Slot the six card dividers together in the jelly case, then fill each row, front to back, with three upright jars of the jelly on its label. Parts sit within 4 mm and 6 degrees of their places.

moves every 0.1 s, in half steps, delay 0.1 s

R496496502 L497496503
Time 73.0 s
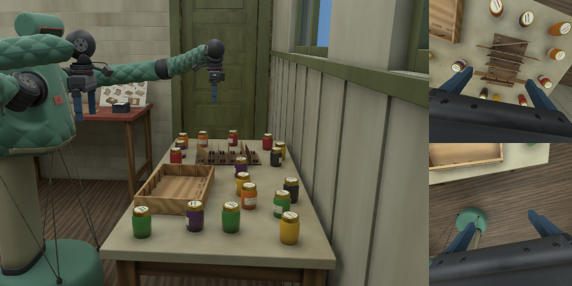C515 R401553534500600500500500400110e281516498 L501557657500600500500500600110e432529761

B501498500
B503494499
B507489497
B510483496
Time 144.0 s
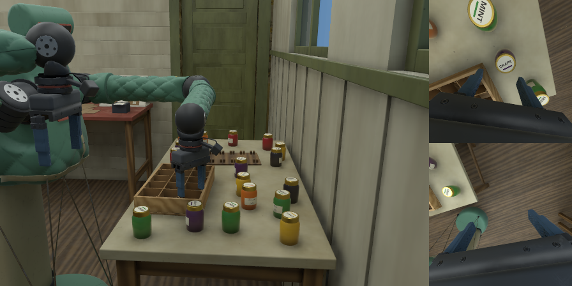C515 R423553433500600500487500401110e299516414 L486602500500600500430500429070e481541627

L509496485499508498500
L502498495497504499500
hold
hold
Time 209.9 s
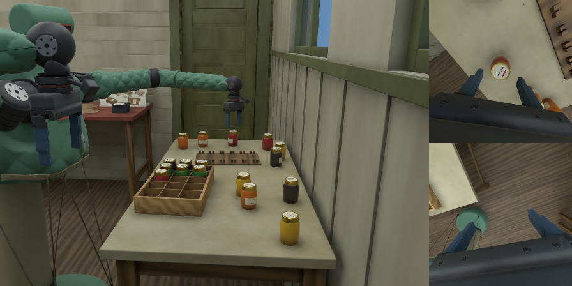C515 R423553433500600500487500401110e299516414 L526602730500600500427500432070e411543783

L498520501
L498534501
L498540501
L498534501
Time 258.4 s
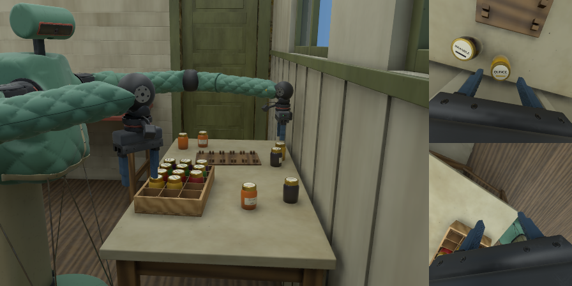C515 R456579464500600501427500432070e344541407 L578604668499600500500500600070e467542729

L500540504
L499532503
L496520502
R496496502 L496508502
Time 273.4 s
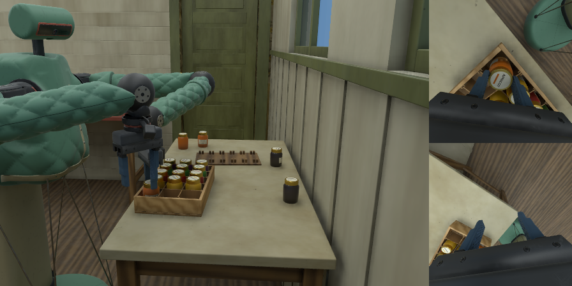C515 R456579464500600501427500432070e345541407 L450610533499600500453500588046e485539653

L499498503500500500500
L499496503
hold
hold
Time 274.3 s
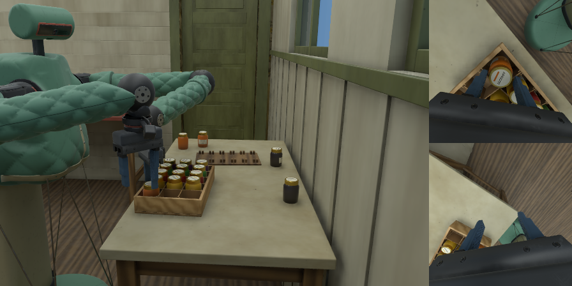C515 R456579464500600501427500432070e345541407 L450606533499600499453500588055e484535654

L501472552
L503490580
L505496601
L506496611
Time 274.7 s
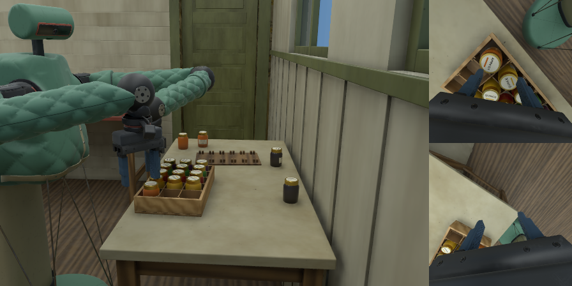C515 R456579465500600501427500432070e345541407 L450602546500600499453500588070e484533670

L504498612e489502608
L504498612e483502610
L505498614e476500609
L504498612
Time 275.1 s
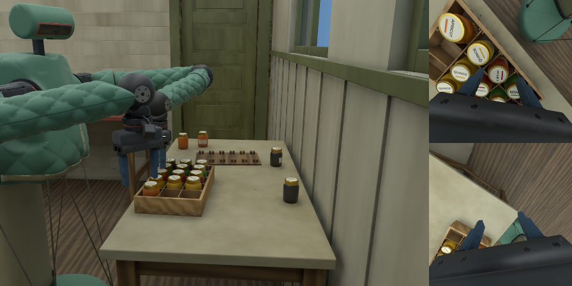C515 R456579465500600501427500432070e345541407 L452601567500600499453501588070e482533689

L506498611
L507498613
L506498616e450506614
L504498612e445504612
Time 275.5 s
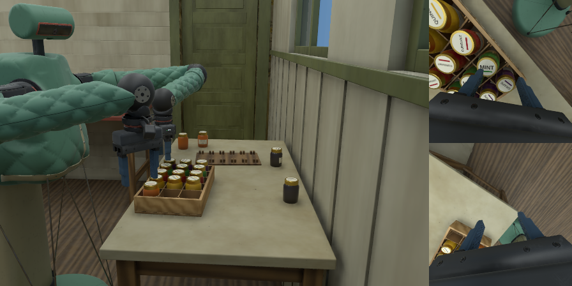C515 R456579465500600501427500432070e344541407 L453602594499600499453501588070e470533722

L506498611e437506614
L505498609e431508610
L505498614e422510605
L507496613e416506601
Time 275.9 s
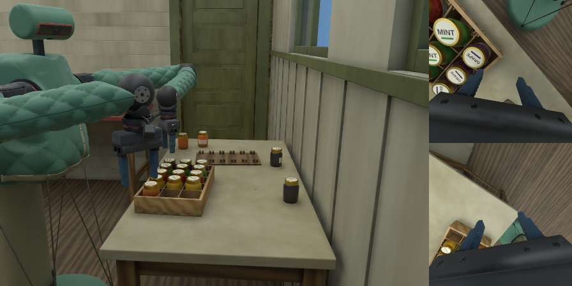C515 R456579465500600501427500432070e344541407 L455602618499600499453501588070e454535747

L507498613
L504498612
L505498614
L506498611e398510576
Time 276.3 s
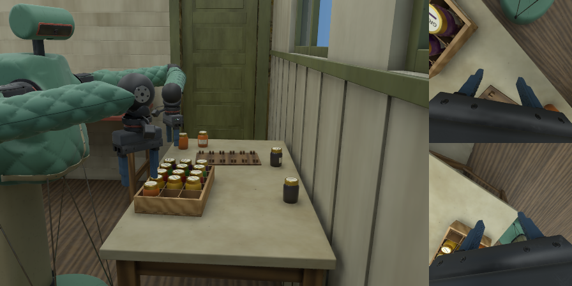C515 R456579465500600501427500432070e344541407 L456602643499600499453501588070e431538770

L506498611
L506498611
L505500614
L506498611
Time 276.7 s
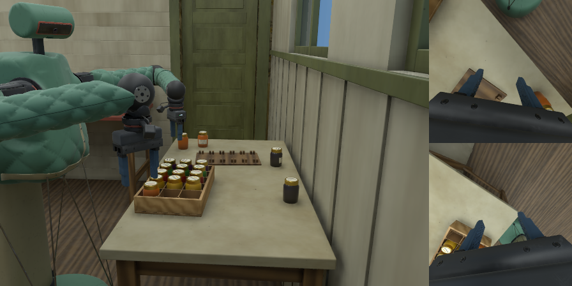C515 R456579465500600501427500432070e344540407 L457602667499600499453500588070e405541785

L506498611
L505498609
L505498614
L505498609
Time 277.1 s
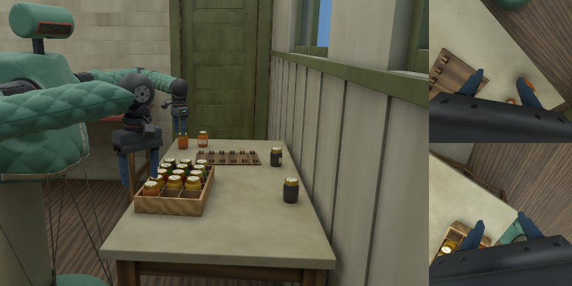C515 R456579465500600501427500432070e345540407 L459602692499600499453500588070e381544794

L503498595
L503498575e449512508
L504498553e469512503
L501496532e487506499
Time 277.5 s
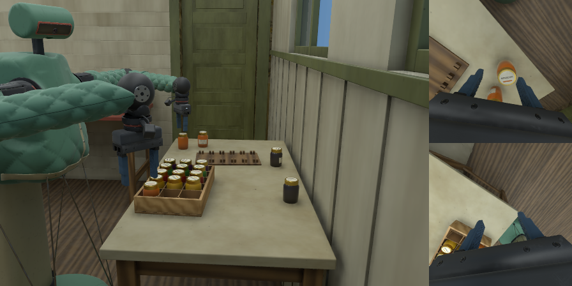C515 R456579465500600501427500432070e345541407 L460602711499600499453501588070e366546796

L500496515e497500499
hold
hold
hold
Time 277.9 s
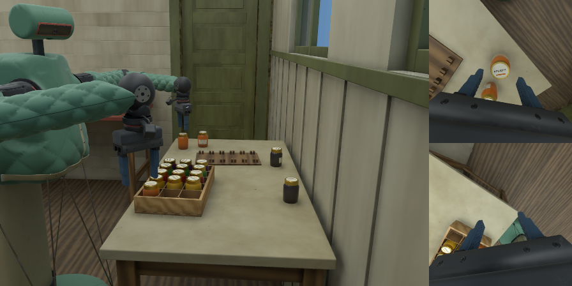C515 R456579465500600501427500432070e345541407 L460602714499600499453500588070e365546796

hold
hold
L498498496
hold
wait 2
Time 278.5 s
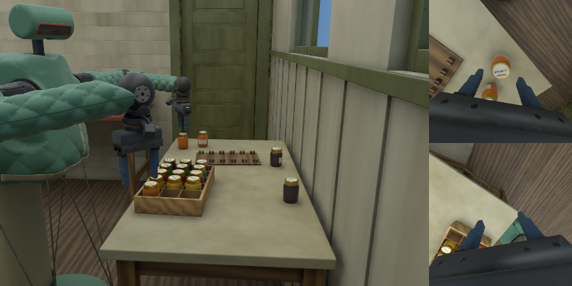C515 R456579465500600501427500432070e345541407 L460602713499600500453500588070e365546796

L498508501
L497520499
L497532499
L497540499
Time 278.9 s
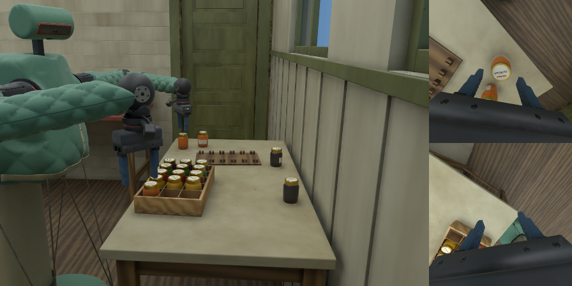C515 R456579465500600501427500432070e345541407 L460605713499600500453500588070e366546796

L497534499
L498522501
hold
hold
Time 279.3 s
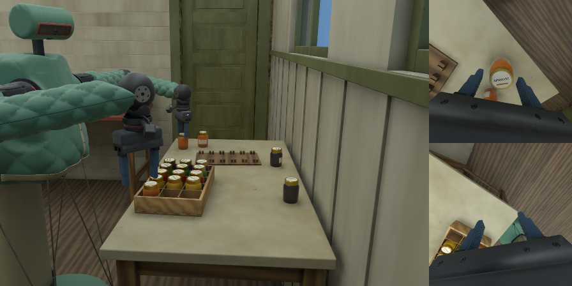C515 R456579465500600501427500432070e345541407 L460612713499600500453500588070e366546796

L497498499500500500460
L497498499500500500460
L500498500500500500460
L500496500500500500460
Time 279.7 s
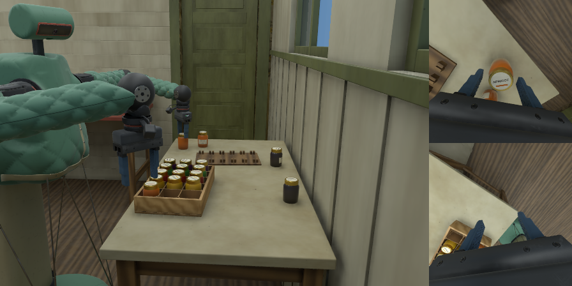C515 R456579465500600501427500432070e345541407 L460612713499600500453500588053e366546796

L498498501500500500460
L497498499499500498490
L497498499500500500490
L498498501500500500490
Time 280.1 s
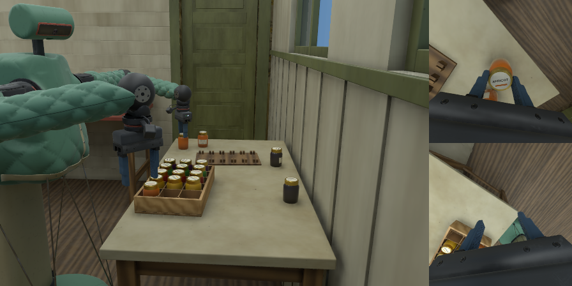C515 R456579465500600501427500432070e345541407 L460612713500600499453500588046e366546796

hold
hold
hold
hold
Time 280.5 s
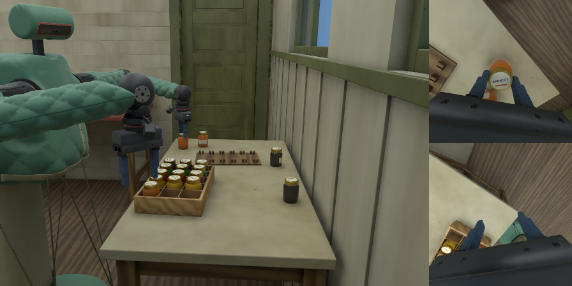C515 R456579465500600501427500432070e345541407 L460612713499600499453500588046e366546796

hold
L498484501
L497466499
L498438495
L499414487
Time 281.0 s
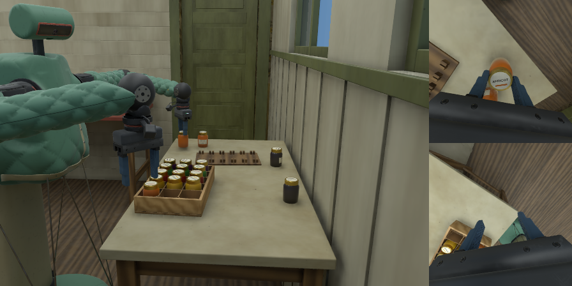C515 R456579465500600501427500432070e345541407 L460605713500600499453500588046e366546796

L500408470
L499412448
L501438423
L502466407
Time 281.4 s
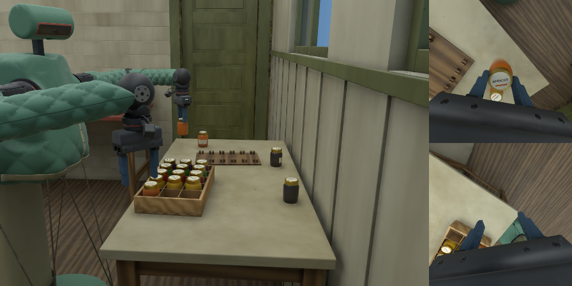C515 R456579465500600501427500432070e345541407 L460588702500600500453500588046e376544795

Re505500502 L502486396e608474472
L500494393e610472466
Re507496501 L500494393e612472461
L499496395e616478451
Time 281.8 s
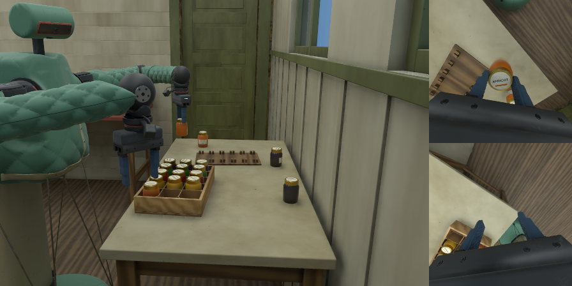C515 R456579465500600501427500432070e345541407 L461587679499600500453500588046e398539788

L500496393e619476443
L500498393e619476434
L501496394e616478426
L500496393e613480424
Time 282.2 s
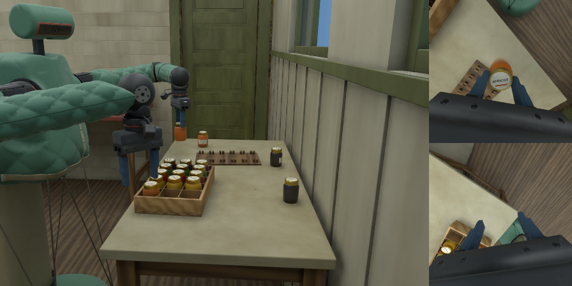C515 R456579465500600501427500432070e345540407 L462587655499600500453500588046e423533775

L500498393e609482416
L499496395e603480411
L500496393e600482405
L502496396e592490402
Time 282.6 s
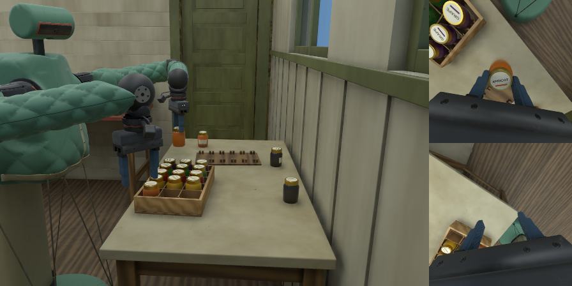C515 R456579464500600501427500432070e344541407 L463587631499600500453500588046e445529756

L501496394e588488397
L501498394e581488396
L502496396e573490393
L501496394e569494384
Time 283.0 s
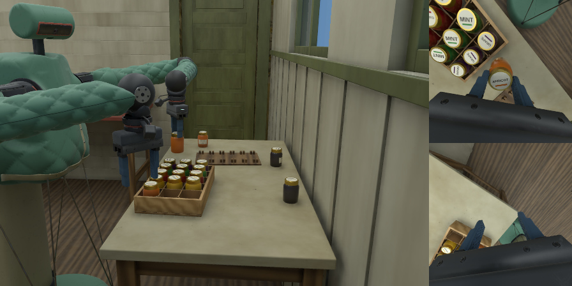C515 R456579464500600501427500432070e344541407 L463587608499600500453500588046e463525734

L502496396e561496385
L502496396e554498386
L500494397e547496385
L500494393
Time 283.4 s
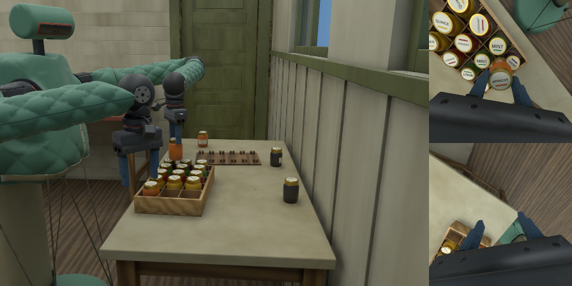C515 R456579464500600501427500432070e344540407 L464587584499600500453500588046e475523710

L501496394
L502496396
L503496394e525498384
L501496394
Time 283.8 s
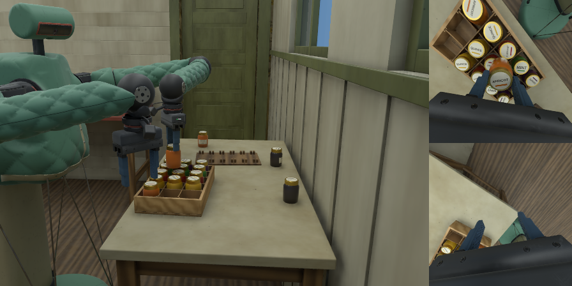C515 R456579464500600501427500432070e344540407 L465587560499600500453500588046e481523685

L500494397
L501494399
L502496411
L501496429
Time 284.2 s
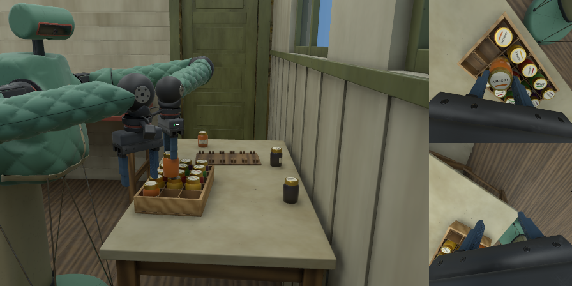C515 R456579464500600501427500432070e345540407 L465587538499600500453500588046e483523663

L500496452
L501496473
L500494491
hold
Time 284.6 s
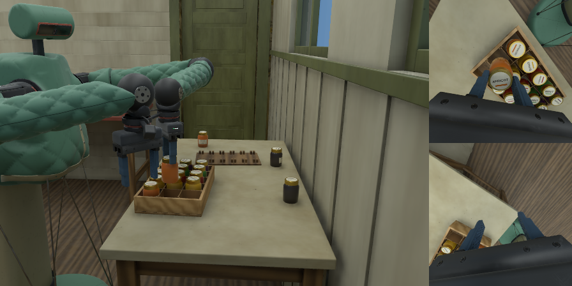C515 R456579464500600501427500432070e345540407 L465587531499600499453500588046e483523656

hold
hold
L498496501
hold
L497496503
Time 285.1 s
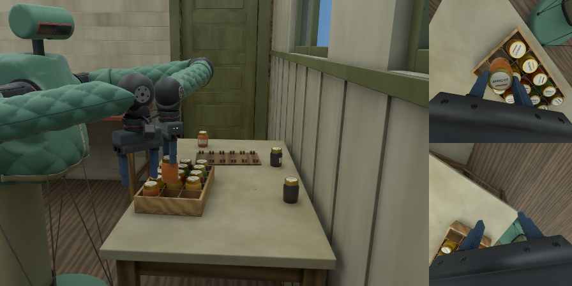C515 R456579464500600501427500432070e345540407 L465587530499600499453500588046e483523656

hold
hold
hold
L499508503
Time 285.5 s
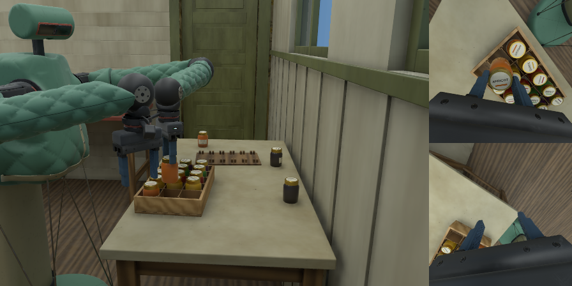C515 R456579464500600501427500432070e345540407 L465587531499600499453500588046e483523656

L499522503
L499540503
L497552503e504534489
L497558503e503532488
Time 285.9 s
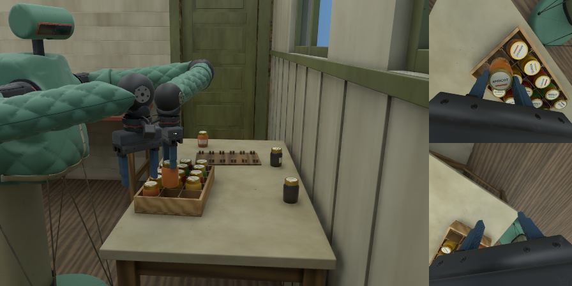C515 R456579464500600501427500432070e345540407 L466594531499600499453500588046e484528656

L499554503
L499548503
L499540503
L497528503
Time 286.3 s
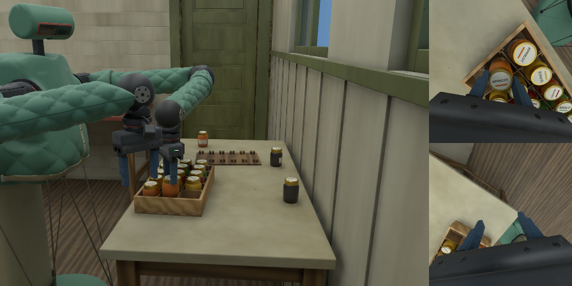C515 R456579464500600501427500432070e345540407 L466606531499600499453500588046e484534655

L497516503500500500510
L499504503500500500509
hold
hold
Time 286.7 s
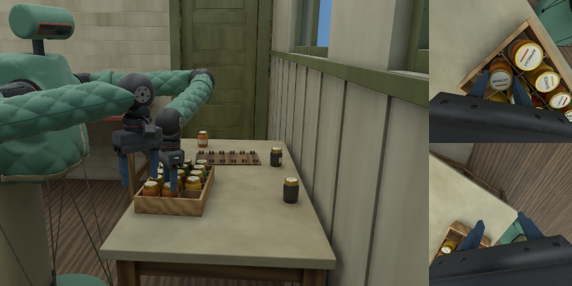C515 R456579464500600501427500432070e345540407 L466610531499600499453500588056e485535655

L498498501
hold
hold
L497496503
